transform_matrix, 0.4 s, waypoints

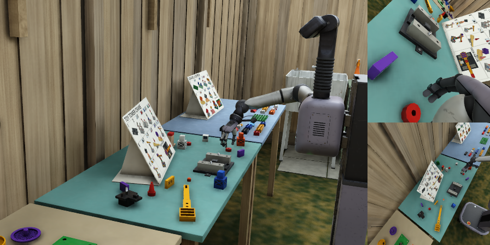R 453 -311 38, 0 0 -100, 51 86 0, 45, tips 13 11 104, 20 68 105, 5 69 105, -8 34 55. Base. Camera 70 1680 651, 29 -93 -25, -95 -31 4
matrix: -0.861 0.509 0.002 0.453 0.509 0.861 -0.004 -0.311 -0.004 -0.003 -1.000 0.038; gripper: 0.045; thumb: 0.013 0.011 0.104; index: 0.020 0.068 0.105; middle: 0.005 0.069 0.105; ring: -0.008 0.034 0.055
base: 0.000 0.000 0.000

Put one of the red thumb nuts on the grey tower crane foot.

matrix: -0.861 0.509 0.002 0.453 0.509 0.861 -0.005 -0.311 -0.004 -0.003 -1.000 0.013; gripper: 0.031; thumb: 0.013 0.018 0.104; index: 0.020 0.061 0.105; middle: 0.005 0.062 0.105; ring: -0.009 0.034 0.055
